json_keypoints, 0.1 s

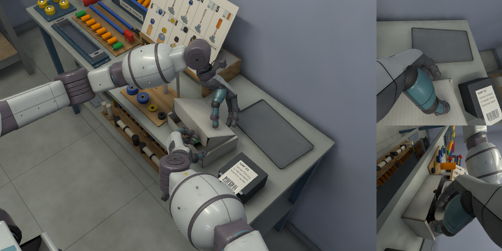R 679 -83 961, 78 -8 -62, 13 99 3, 38, tips 21 29 153, 30 87 155, 6 87 155. L 817 -70 960, -51 -56 -65, -82 9 57, 73, tips 21 -11 154, 30 -104 155, 6 -105 155. Base. Camera 236 -541 1895, 41 46 -79, 75 -67 0
{"right": {"points": [585.5, -73.2, 1035.9, 674.8, -112.1, 960.1, 682.5, -54.8, 961.8], "thumb": [21.3, 28.7, 152.8], "index": [30.0, 87.0, 154.5], "middle": [6.0, 87.0, 154.9]}, "left": {"points": [878.9, -3.0, 1038.1, 779.4, -66.2, 986.7, 855.2, -74.6, 933.9], "thumb": [21.2, -11.1, 153.6], "index": [30.0, -103.8, 154.6], "middle": [5.8, -104.6, 154.6]}, "base": [0.0, 0.0, 0.000]}

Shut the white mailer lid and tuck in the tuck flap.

{"right": {"points": [589.2, -72.5, 1037.6, 671.9, -112.7, 955.1, 680.8, -54.7, 956.7], "thumb": [21.4, 28.9, 152.8], "index": [30.1, 86.8, 154.5], "middle": [5.2, 88.5, 155.8]}, "left": {"points": [871.5, -3.5, 1036.7, 778.9, -66.1, 976.9, 848.4, -75.1, 934.7], "thumb": [21.2, -20.1, 153.6], "index": [30.0, -97.8, 154.6], "middle": [5.8, -100.6, 154.6]}, "base": [0.1, -0.1, 0.000]}
